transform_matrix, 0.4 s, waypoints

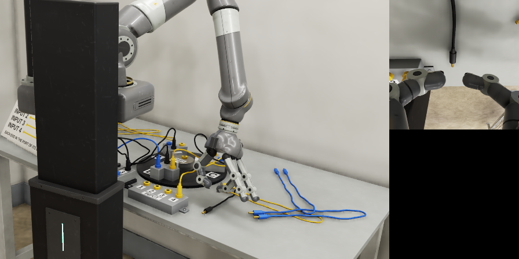R 148 -300 71, -31 6 -95, -27 -96 2, 23, tips 0 -24 158, 30 125 157, 0 22 160, -30 124 157. Base. Camera -1023 -729 636, 88 38 -30, 41 -91 6
matrix: 0.913 -0.265 -0.311 0.148 -0.258 -0.964 0.063 -0.300 -0.317 0.023 -0.948 0.071; gripper: 0.023; thumb: 0.000 -0.024 0.158; index: 0.030 0.125 0.157; middle: 0.000 0.022 0.160; ring: -0.030 0.124 0.157
base: 0.000 0.000 0.000

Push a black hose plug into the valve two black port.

matrix: 0.916 -0.249 -0.316 0.147 -0.244 -0.968 0.057 -0.300 -0.320 0.025 -0.947 0.057; gripper: 0.022; index: 0.030 0.126 0.156
